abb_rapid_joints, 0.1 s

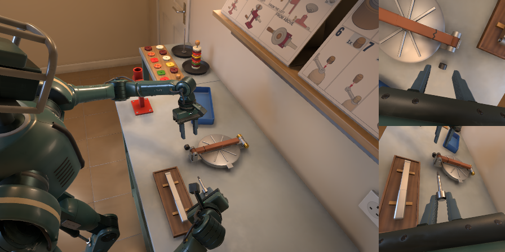R joints 32 27 -15 102 -101 80 -84, 513 -110 131, 27 81 -52, 80 12 59, 19. L joints 62 37 -49 85 -108 100 -37, 537 210 89, 6 -20 -98, -97 -26 -1, 46. Torso joints 398. Base. Camera 311 -555 841, 21 72 -66, 97 -24 5
T_ROB_R: MoveAbsJ [31.9,27.0,-15.0,101.6,-101.3,80.0,-83.7], vmax, fine, tool0;
T_ROB_R: g_MoveTo 18.6;
T_ROB_L: MoveAbsJ [61.5,37.0,-49.0,85.3,-108.3,99.6,-37.5], vmax, fine, tool0;
T_ROB_L: g_MoveTo 45.6;
Set_torso [397.8];
Set_base [0.0,0.0,0.0];

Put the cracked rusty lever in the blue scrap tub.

T_ROB_R: g_MoveTo 0.4;
T_ROB_L: MoveAbsJ [61.0,36.7,-47.7,86.4,-109.7,97.8,-28.2], vmax, fine, tool0;
Set_base [0.0,-0.1,0.0];
